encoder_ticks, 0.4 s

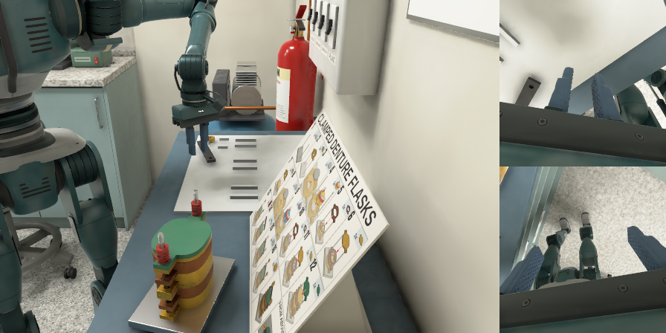R joints 119 47 -94 114 -65 98 -113, 378 -176 1224, 0 0 -100, 0 -100 0, 110. L joints 77 101 -112 139 -116 66 41, 222 364 943, 2 -1 -100, -3 -100 1, 26. Torso joints 500. Base. Camera 1038 -150 1347, -69 58 -43, 65 76 0
3405,2585,974,3341,1311,3159,768,110,2929,3202,778,3632,731,2794,2515,26,500,0,0,2048

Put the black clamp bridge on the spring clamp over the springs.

3405,2584,974,3342,1310,3158,768,110,2860,3401,718,3598,703,2655,2160,26,502,0,0,2048
